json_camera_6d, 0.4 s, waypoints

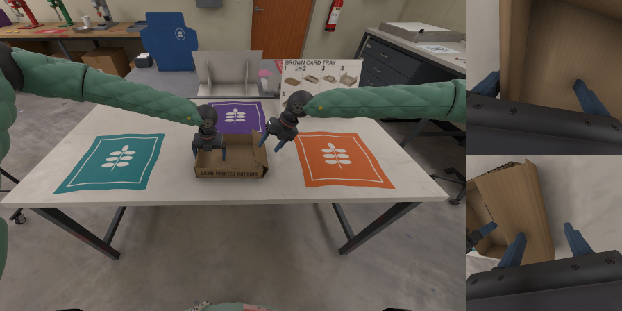R 146 -37 742, -37 65 67, 93 27 25, 65. L -101 8 794, -2 70 71, 100 3 0, 108. Base. Head 0 45. Camera 586, 0 -70 -71
{"right": {"position": [0.146, -0.037, 0.742], "rotation": [0.017, -0.713, 0.701, 0.927, 0.274, 0.255], "gripper": 0.065}, "left": {"position": [-0.101, 0.008, 0.794], "rotation": [0.019, -0.713, 0.701, 1.000, 0.026, -0.001], "gripper": 0.108}, "base": [0.000, 0.000, 0.000], "head": [-0.001, 0.784]}

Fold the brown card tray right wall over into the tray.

{"right": {"position": [0.137, -0.035, 0.744], "rotation": [0.017, -0.712, 0.702, 0.929, 0.272, 0.253], "gripper": 0.066}, "left": {"position": [-0.103, 0.013, 0.798], "rotation": [0.017, -0.713, 0.701, 0.999, 0.045, 0.021], "gripper": 0.109}, "base": [0.000, 0.000, 0.000], "head": [-0.002, 0.782]}
